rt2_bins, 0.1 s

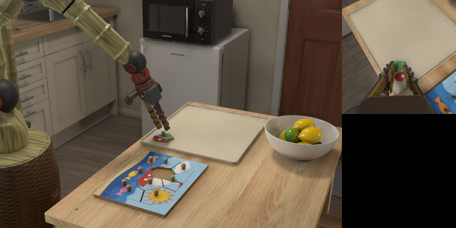R 565 205 68, 30 28 -91, 68 -73 0, 26. Base. Camera 903 -1303 743, -19 91 -38, 98 20 0

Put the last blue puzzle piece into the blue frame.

0 129 128 124 128 128 128 204 128 128 128
